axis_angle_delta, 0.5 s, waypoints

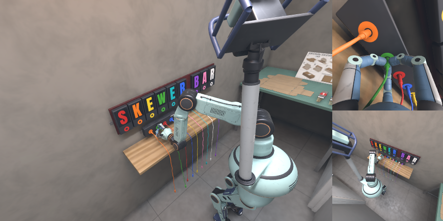R 575 236 865, 100 -2 -3, 0 -87 50, 7, tips 0 -12 131, 9 5 132, -10 6 131. Base. Camera -244 711 1661, 68 -47 -56, -62 -78 -10

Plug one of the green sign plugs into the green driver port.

position: -0.1 0.0 0.0; gripper: 1.8; thumb: 0.0 2.2 -2.1; index: -2.8 -1.6 -3.5; middle: 2.8 -1.6 -3.3
base: 0.0 0.0 0.0
